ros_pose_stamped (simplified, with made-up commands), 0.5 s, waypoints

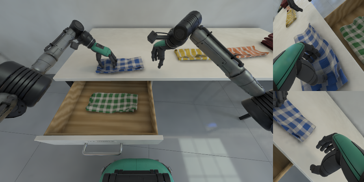R 630 -110 862, 2 0 -100, 96 27 2, 50, tips 15 14 124, 21 79 125, 4 79 125, -13 79 122, -28 82 109. L 684 178 797, 0 0 -100, -3 100 0, 56, tips 15 -13 125, 21 -84 126, 4 -83 125, -12 -77 122, -27 -79 109. Base. Head 0 35. Camera 209 0 1151, 61 0 -79, 0 -100 0
right_pose: {position: {x: 0.6296, y: -0.1099, z: 0.8621}, orientation: {x: 0.604, y: 0.797, z: 0.005, w: 0.008}}
right_gripper: {position: 0.0497}
right_thumb: {thumb_x: 0.0149, thumb_y: 0.0143, thumb_z: 0.1242}
right_index: {index_x: 0.0214, index_y: 0.0788, index_z: 0.1249}
right_middle: {middle_x: 0.0040, middle_y: 0.0792, middle_z: 0.1250}
right_ring: {ring_x: -0.0126, ring_y: 0.0795, ring_z: 0.1219}
right_little: {little_x: -0.0276, little_y: 0.0817, little_z: 0.1094}
left_pose: {position: {x: 0.6841, y: 0.1784, z: 0.7967}, orientation: {x: 0.013, y: -1.000, z: 0.001, w: 0.002}}
left_gripper: {position: 0.0556}
left_thumb: {thumb_x: 0.0153, thumb_y: -0.0125, thumb_z: 0.1245}
left_index: {index_x: 0.0210, index_y: -0.0836, index_z: 0.1256}
left_middle: {middle_x: 0.0043, middle_y: -0.0827, middle_z: 0.1252}
left_ring: {ring_x: -0.0120, ring_y: -0.0773, ring_z: 0.1218}
left_little: {little_x: -0.0273, little_y: -0.0789, little_z: 0.1091}
base: {forward: 0.0000, left: 0.0000, turn_left: 0.000}
head: {pan: -0.001, tilt: 0.618}

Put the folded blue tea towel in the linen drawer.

right_pose: {position: {x: 0.6934, y: -0.0382, z: 0.8400}, orientation: {x: 0.569, y: 0.823, z: 0.000, w: 0.006}}
right_gripper: {position: 0.0498}
right_thumb: {thumb_x: 0.0150, thumb_y: 0.0141, thumb_z: 0.1242}
right_index: {index_x: 0.0214, index_y: 0.0789, index_z: 0.1249}
right_ring: {ring_x: -0.0126, ring_y: 0.0796, ring_z: 0.1219}
right_little: {little_x: -0.0276, little_y: 0.0819, little_z: 0.1094}
left_pose: {position: {x: 0.6840, y: 0.1792, z: 0.7942}, orientation: {x: 0.013, y: -1.000, z: 0.001, w: 0.003}}
left_gripper: {position: 0.0562}
left_thumb: {thumb_x: 0.0155, thumb_y: -0.0121, thumb_z: 0.1246}
left_index: {index_x: 0.0211, index_y: -0.0832, index_z: 0.1257}
left_middle: {middle_x: 0.0044, middle_y: -0.0818, middle_z: 0.1252}
left_ring: {ring_x: -0.0121, ring_y: -0.0779, ring_z: 0.1218}
left_little: {little_x: -0.0273, little_y: -0.0795, little_z: 0.1091}
